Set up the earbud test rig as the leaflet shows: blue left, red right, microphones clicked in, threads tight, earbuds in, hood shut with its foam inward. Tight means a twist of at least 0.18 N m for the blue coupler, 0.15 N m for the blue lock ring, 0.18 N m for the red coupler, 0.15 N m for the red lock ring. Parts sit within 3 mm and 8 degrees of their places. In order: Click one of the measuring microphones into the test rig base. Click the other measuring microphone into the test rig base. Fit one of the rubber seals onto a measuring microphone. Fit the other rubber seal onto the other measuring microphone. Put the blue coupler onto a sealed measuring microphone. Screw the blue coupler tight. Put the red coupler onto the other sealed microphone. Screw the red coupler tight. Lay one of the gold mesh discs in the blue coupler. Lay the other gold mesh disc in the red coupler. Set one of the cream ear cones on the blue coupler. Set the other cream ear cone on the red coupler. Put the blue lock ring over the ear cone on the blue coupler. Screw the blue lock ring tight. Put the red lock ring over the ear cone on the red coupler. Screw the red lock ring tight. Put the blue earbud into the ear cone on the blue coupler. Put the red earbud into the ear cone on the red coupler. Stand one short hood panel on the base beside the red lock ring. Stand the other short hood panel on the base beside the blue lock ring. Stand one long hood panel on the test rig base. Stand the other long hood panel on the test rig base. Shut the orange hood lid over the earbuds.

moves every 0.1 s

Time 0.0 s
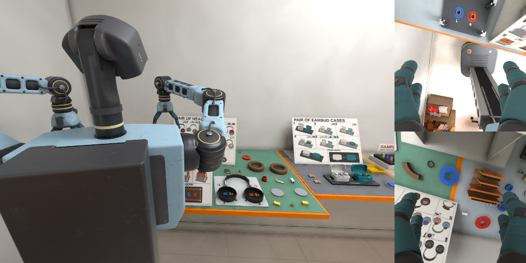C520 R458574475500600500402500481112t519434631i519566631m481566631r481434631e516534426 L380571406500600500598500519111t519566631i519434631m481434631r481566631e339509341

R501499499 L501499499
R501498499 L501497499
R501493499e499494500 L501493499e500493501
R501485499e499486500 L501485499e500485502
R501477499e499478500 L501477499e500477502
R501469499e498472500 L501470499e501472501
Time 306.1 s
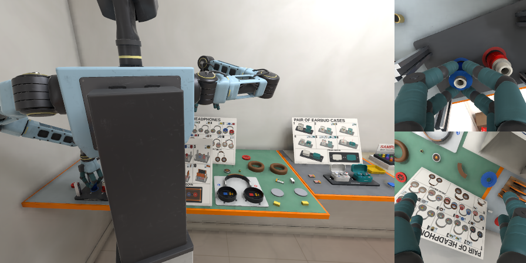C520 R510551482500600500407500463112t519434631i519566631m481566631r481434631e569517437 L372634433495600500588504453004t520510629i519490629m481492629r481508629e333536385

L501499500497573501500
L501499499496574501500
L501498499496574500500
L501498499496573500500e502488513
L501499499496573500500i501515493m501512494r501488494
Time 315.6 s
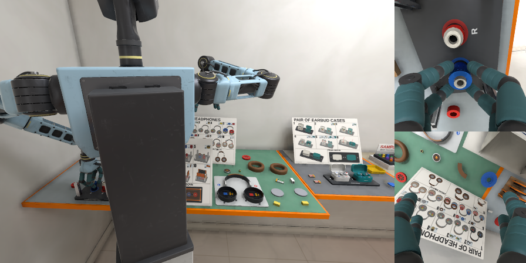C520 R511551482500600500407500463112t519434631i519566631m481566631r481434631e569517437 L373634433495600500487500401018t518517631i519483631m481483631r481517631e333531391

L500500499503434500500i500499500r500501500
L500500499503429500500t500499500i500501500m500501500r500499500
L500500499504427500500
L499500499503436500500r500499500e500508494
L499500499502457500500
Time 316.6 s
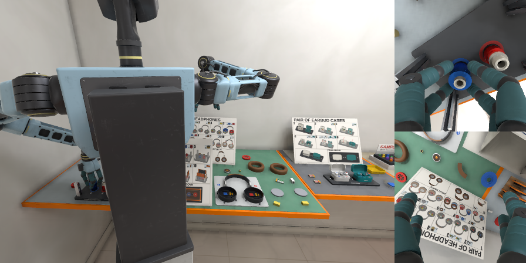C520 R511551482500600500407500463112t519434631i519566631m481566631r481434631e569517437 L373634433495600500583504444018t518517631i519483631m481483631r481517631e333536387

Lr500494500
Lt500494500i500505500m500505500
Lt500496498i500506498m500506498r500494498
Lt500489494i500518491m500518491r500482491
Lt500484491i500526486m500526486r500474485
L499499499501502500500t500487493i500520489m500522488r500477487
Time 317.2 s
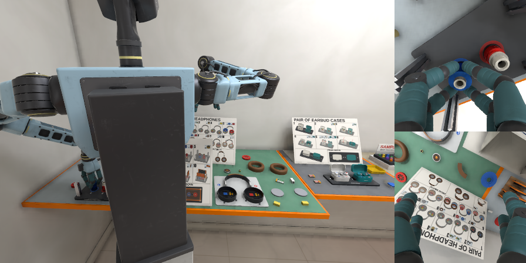C520 R511551482500600500407500463112t519434631i519566631m481566631r481434631e569517437 L373634433495600500583504444001t519509629i519492629m481490630r481510630e333536387

L500498499500519500500t499486494i500521489m500522488r500477488
L500498499499540500500t499485493i500522487m500523486r500476486
L501498499497558500500i500523487r500475486
L500498499497567501500t499487494i500522488m500521488r500477487
L500498499496570501500t499488494i500521488m500520489r500479488e502488513
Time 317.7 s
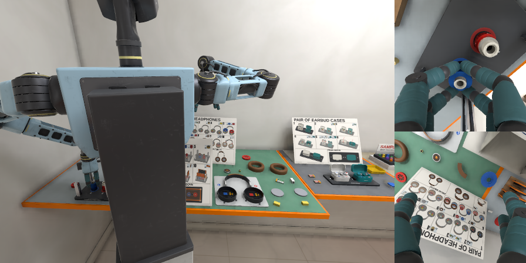C520 R510551482500600500407500463112t519434631i519566631m481566631r481434631e569517437 L373634433495600500545502411000t520507629i519492629m481492629r481509629e333534388

L500498499497569501500t499489495i500519490m500518490r500480490
L500498499497552500500t499490495i500518490m500517491r500482490
L500498499498531500500t498491496i500517492m500516492r500482491
Li500516492m500515492r500483491
Lt498492496i500515492
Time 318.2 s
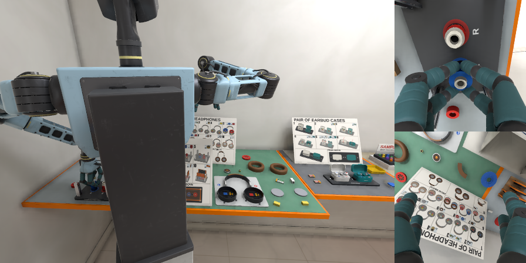C520 R511551482500600500407500463112t519434631i519566631m481566631r481434631e569517437 L373634433496600500482499402000t520508629i519492630m481492629r481509630e333531391

Lt499492496i500515492m500514493r500484492
Li500514493m500513493r500485493
Lt499495498i500508496m500508496r500491496
Lt500499500i500501500m500501500r500499500
Lt500502500i500498500m500498500r500502500
Lt500504500i500497500m500497500r500504500
Li500497499m500497499
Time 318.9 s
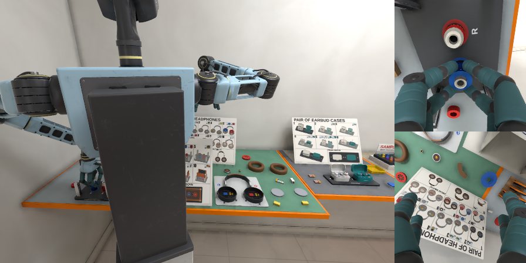C520 R511551482500600500407500463112t519434631i519566631m481566631r481434631e569517437 L373634433495600500481499402006t520511630i519489630m481489630r481513631e333531391

Li500497500
Lt499501500
Lt499501500m500499500r500501499
Li500499500
hold
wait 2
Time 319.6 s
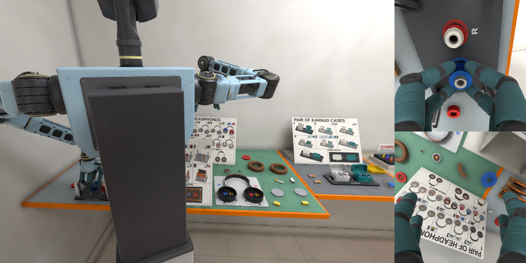C520 R511551482500600500407500463112t519434631i519566631m481566631r481434631e569517437 L373634433495600500481499402011t519513630i519486630m481487629r481515630e333531391

hold
Lt501500499i500501500
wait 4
Lt500500501
hold
hold
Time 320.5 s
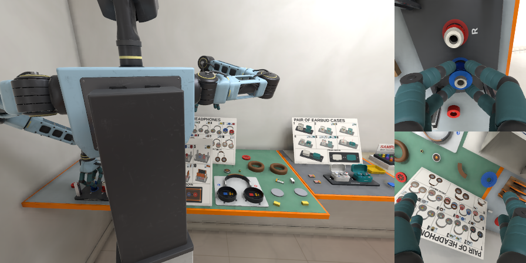C520 R511551482500600500407500463112t519434631i519566631m481566631r481434631e569517437 L373634433495600500481499402010t520513630i519486630m481487629r481515630e333531391

hold
L500500499500499500500
L500500499501496500500
L500500499501478500500
L500500498502456500500
L500500498503438500500
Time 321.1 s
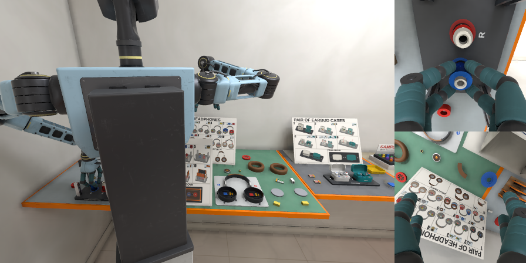C520 R511551482500600500407500463112t519434631i519566631m481566631r481434631e569517437 L373634433495600500508500400010t520513630i519487630m481486630r481515630e333532390

L500499499504429500500r500499501
L500499499504426500500m500501500
L499500499504425500500r500499500e499509491
L499500499504425500500
L500500499504426500500
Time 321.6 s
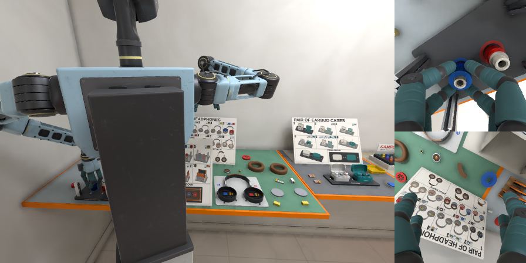C520 R510551482500600500407500463112t519434631i519566631m481566631r481434631e569517437 L373634433495600500588504453010t520513630i519487630m481486630r481514630e333536386

L500499499504426500500
L499500499504425500500i500499500
L500500499504425500500
L500500499504425500500e501508493
L500500499504425500500m500502499
